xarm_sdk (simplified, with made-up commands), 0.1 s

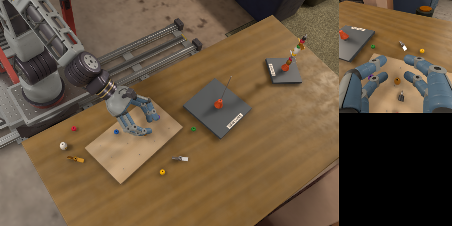R 817 162 75, 71 42 -56, 50 -86 -1, 31, tips 18 -24 147, 18 24 147, -18 24 147, -18 -24 147. Camera 1207 -160 1011, -35 37 -86, 58 81 11
arm.set_servo_cartesian([816.6, 161.7, 74.7, -179.0, -56.0, 29.3])
arm.set_gripper_position(211)
arm.move_thumb(18.4, -23.5, 147.1)
arm.move_index(18.4, 23.7, 146.9)
arm.move_middle(-18.4, 24.3, 147.0)
arm.move_ring(-18.4, -23.5, 146.8)

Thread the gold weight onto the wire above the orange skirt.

arm.set_servo_cartesian([816.8, 159.2, 65.5, -179.2, -55.9, 29.4])
arm.set_gripper_position(209)
arm.move_thumb(18.4, -23.6, 147.1)
arm.move_index(18.4, 23.8, 146.8)
arm.move_middle(-18.4, 24.5, 146.9)
arm.move_ring(-18.4, -23.8, 146.8)
